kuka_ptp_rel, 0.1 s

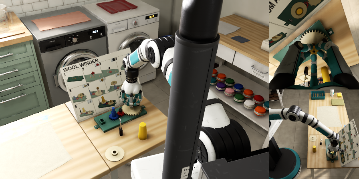R joints -4 68 62 0 51 167, 740 50 66, 0 0 -100, -96 -29 0, 20, tips 0 -18 146, 18 -6 145, 11 14 146, -11 14 146, -18 -5 146. Torso joints 759. Base. Camera -313 341 960, 77 -23 -59, -28 -96 0

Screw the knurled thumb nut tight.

PTP_REL {A1 0.07, A2 -0.11, A3 0.03, A4 0.00, A5 0.08, A6 -0.07}
GRIP(20.6)
SET_index({index_x 1.2, index_y -1.0, index_z 0.2})
SET_middle({middle_x 1.2, middle_y 1.2, middle_z 0.1})
SET_ring({ring_x -1.1, ring_y 1.2, ring_z 0.1})
SET_little({little_x -1.2, little_y -1.1, little_z 0.1})
